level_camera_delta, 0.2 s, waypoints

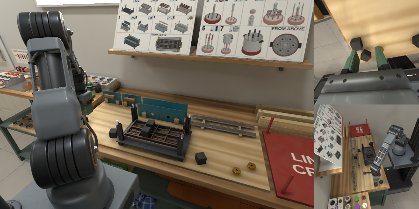R -371 460 720, 1 100 0, 91 -1 -41, 43. Base. Camera 560, -1 52 85, 100 3 0

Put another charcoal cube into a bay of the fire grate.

R475517511500493501500 B500500500
